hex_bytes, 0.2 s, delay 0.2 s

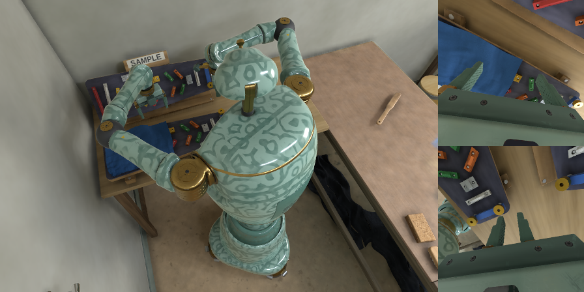R -51 934 898, -2 100 -1, -12 1 99, 25. L -335 952 816, 0 100 -1, 87 0 50, 105. Base. Camera 1120, -4 84 54, 100 5 0

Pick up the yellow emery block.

8008008007F77FB7FAC6480380780C8008008000C0800800800
